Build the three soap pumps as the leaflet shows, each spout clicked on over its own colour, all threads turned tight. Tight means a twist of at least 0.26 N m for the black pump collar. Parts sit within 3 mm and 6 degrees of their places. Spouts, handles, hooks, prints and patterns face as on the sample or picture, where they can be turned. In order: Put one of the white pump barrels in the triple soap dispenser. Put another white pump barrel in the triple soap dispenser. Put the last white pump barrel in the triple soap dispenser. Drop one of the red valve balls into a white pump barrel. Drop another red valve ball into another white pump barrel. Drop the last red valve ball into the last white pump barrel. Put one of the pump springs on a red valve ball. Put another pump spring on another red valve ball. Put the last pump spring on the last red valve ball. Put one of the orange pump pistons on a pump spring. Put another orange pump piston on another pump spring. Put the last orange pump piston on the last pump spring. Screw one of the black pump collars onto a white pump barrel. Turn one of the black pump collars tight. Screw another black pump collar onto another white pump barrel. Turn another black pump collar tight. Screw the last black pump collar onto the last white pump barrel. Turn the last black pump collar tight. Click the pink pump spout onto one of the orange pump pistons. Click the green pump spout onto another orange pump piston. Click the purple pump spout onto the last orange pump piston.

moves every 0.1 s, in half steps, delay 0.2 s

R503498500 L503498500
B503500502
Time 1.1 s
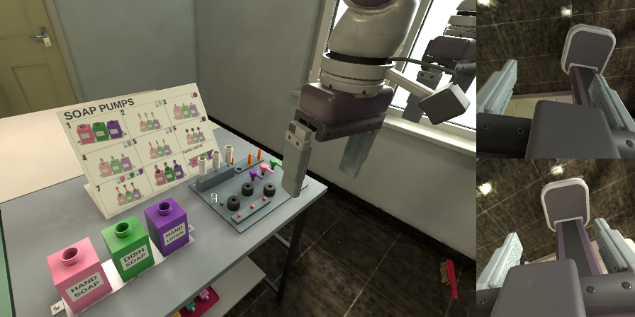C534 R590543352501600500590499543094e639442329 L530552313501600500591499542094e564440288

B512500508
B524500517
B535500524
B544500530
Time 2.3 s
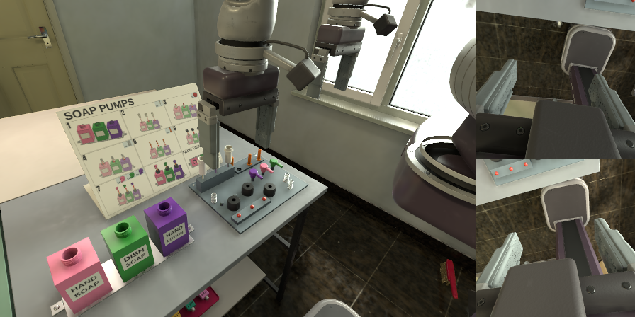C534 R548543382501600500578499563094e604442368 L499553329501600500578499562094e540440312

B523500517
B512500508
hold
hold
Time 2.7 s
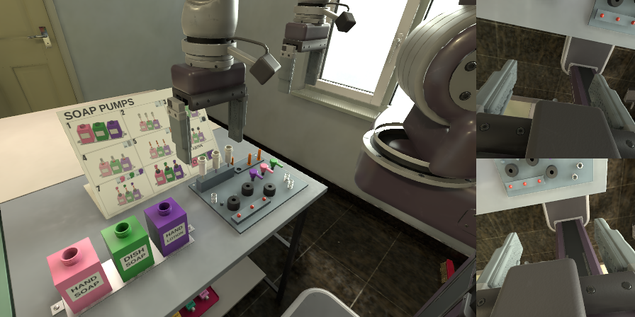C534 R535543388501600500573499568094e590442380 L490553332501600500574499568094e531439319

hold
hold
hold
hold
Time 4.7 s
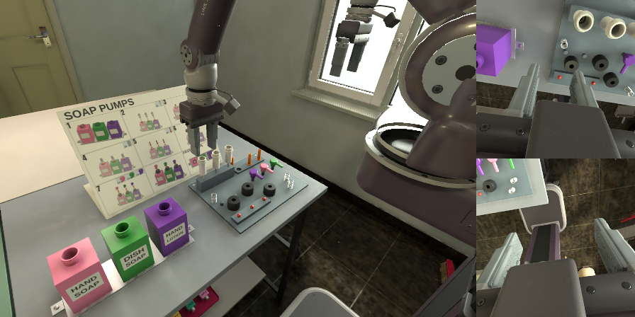C534 R580543429500600499573501568094e612437391 L481586383501600499574500567041e510469353

R557498548 L490536547501500501500
R534498525 L496518523
R512498508
hold
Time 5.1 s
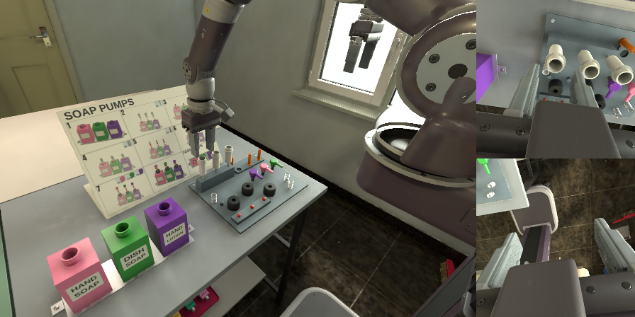C534 R594543441500600499573501568094e616437396 L478596396501600499574500567041e508485364

L500498497501500501500
hold
L501502499
L500514497
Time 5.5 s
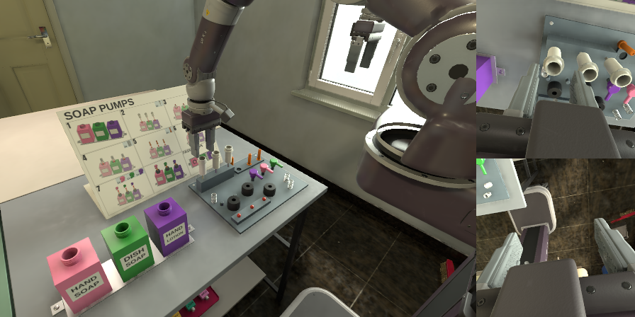C534 R594543442501600500573500568094e616437396 L478596396500600500574500567041e508484364

L500526494
L500526494
L500520497
L501510499
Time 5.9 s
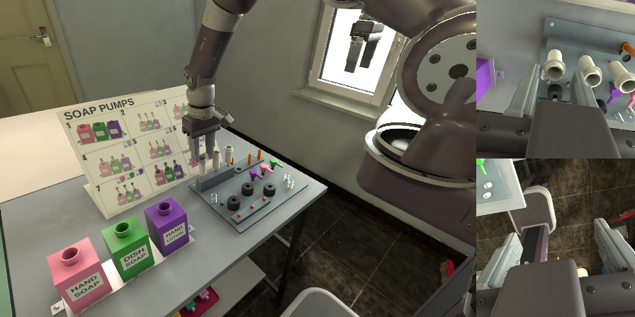C534 R594543442501600500573500568094e616437396 L478600396500600500574500567041e507487364

hold
hold
L501498499
hold
hold
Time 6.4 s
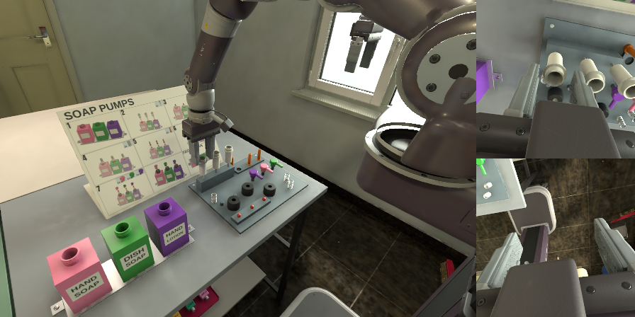C534 R594543442501600500573500568094e616437396 L478602396500600500574500567041e506489364

hold
L503496497
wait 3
L501500499500500500480
hold
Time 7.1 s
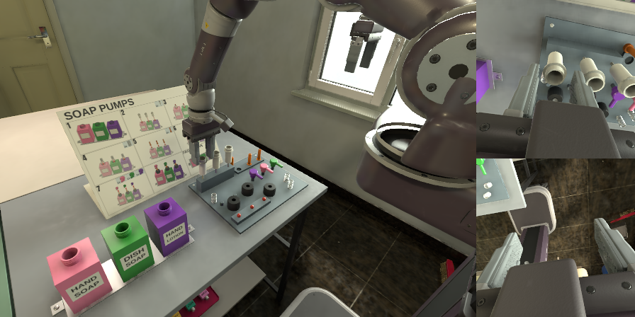C534 R594543442501600500573500568094e616437396 L478602396500600500574500567041e507489364

L501498499
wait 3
L500470497
L500442497
R503498497 L500428497
